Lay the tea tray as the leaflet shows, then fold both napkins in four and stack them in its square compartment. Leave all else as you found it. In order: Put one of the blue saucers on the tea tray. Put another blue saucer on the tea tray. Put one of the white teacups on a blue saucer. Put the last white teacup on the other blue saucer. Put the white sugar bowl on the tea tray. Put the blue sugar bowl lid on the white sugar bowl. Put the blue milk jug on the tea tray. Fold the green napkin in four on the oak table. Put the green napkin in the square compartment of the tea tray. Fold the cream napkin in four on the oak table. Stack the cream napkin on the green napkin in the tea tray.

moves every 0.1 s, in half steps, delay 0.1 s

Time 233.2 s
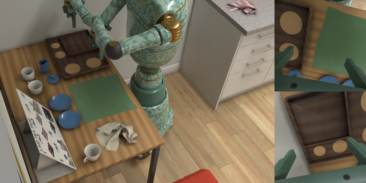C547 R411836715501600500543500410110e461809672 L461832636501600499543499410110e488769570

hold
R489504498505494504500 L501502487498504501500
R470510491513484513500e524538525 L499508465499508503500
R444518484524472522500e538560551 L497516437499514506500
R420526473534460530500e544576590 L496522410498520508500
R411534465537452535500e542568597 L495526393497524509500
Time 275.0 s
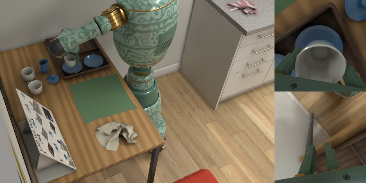C547 R479855730474597499503500400020e558831744 L417869652500600500405500531080e415782586

L502534503
L500526500
L500520500500500500522
hold
hold
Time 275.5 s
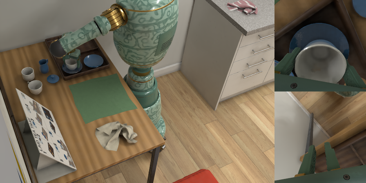C547 R479855729474597499503500400020e558831744 L418876653500600500405500531098e415787590

hold
hold
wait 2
L502478499
L502456499
L500444500
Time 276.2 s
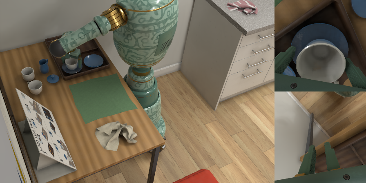C547 R479855729474597499503500400020e558831744 L418873653500600500405500531102e415787589

L499438498500498500506
L493432493500494500500
L483434478497486499500
L460460450493468500500
L438490423490450499500
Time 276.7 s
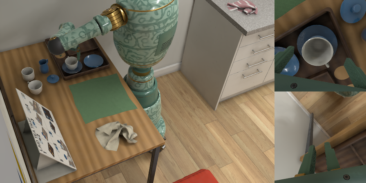C547 R479855730474597499503500400020e558831744 L415856649499600499403500523108e415778583

L428504411489440498500
L428506408488440496500
L428506408487440494500
L430506407488440496500
L430506407486440497500
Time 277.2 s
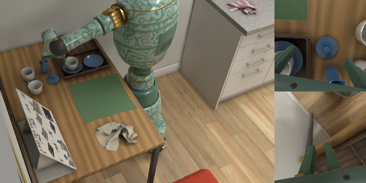C547 R479855729474597499503500400020e558831744 L395858625507599489406502466108e419771573

L432506410488440496500
L433504412490442495500
L438504419490446495500e490500514
L452504438492458495500
L468502461496472498500
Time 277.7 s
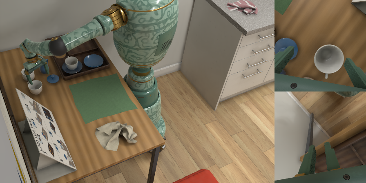C547 R479855729474597499503500400020e558831744 L377859601519597485437501422108e419771573

L485500481497486499500
L496498493
hold
hold
L496518505
L489534509
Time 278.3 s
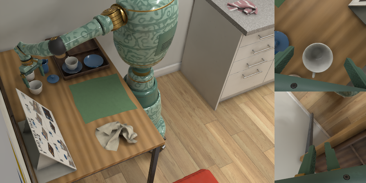C547 R479855729474597499503500400020e558831744 L374859598522597486445500417108e418771575

L488546510
L489552509
L496548505
L502542499
L505538497
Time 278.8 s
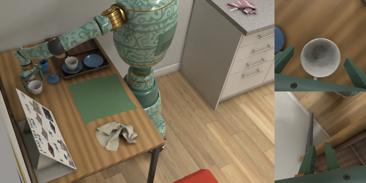C547 R479855729474597499503500400020e558831744 L371872600522596486445500417108e415779583

L505532497
L503518498
L503508501500500500460
L501502502500500500460
L500500500500500500460
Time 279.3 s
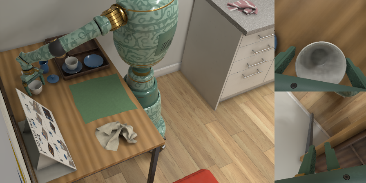C547 R479855729474597499503500400020e558831744 L372879599522597486445500417087e415783586

L500500500500500500490
L500500500500500500490
L500500500500500500490
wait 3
L502478499
L502456499
L503440501
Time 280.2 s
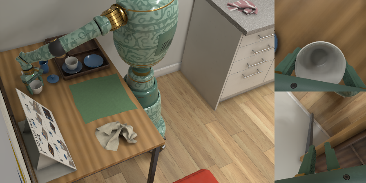C547 R479855729474597499503500400020e558831744 L372877599522597485445500417079e415782585

L505434504500502500500
L512436511
L524440522500504500500
L546446542500510500500
L566452557501512497500
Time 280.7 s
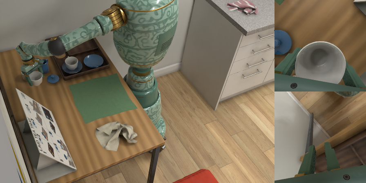C547 R479855729474597499503500400020e558831744 L375861602520597485443499418079e417772576

L575464568501514497500
L580478572501514497500
L584490574499516498500
L587498575501516497500e487506520
L588500577501516497500e482508528
